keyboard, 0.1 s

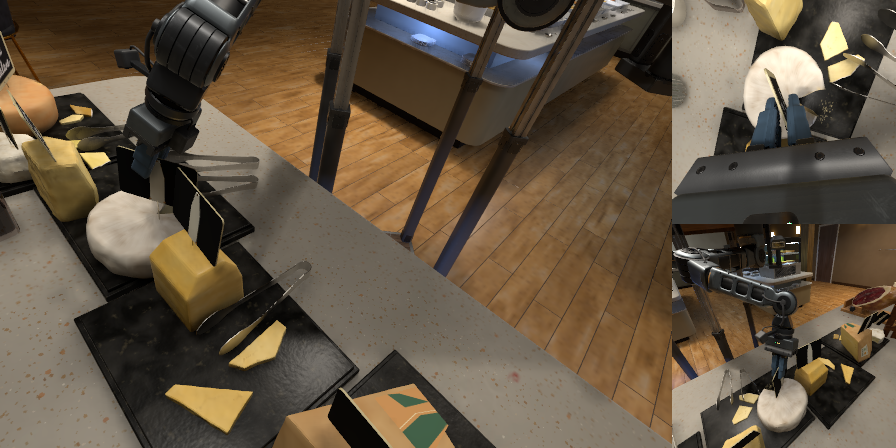R -236 388 510, -41 91 11, 34 4 94, 14. Camera 1435, 12 67 74, 98 -17 0

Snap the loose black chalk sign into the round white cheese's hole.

> d1 r1 w1 e5
